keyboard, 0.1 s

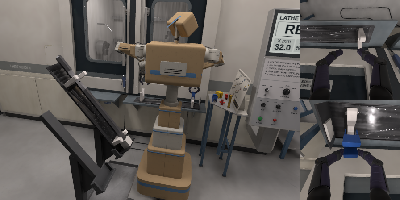R 491 711 1879, 7 94 33, -98 0 20, 28, tips 0 -21 146, 0 23 146. L -25 628 1870, 14 93 35, -98 8 19, 37, tips 0 28 146, 0 -26 147. Base. Camera 1525, 2 40 92, 100 -4 0

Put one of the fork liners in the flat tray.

R> x15 L> x1
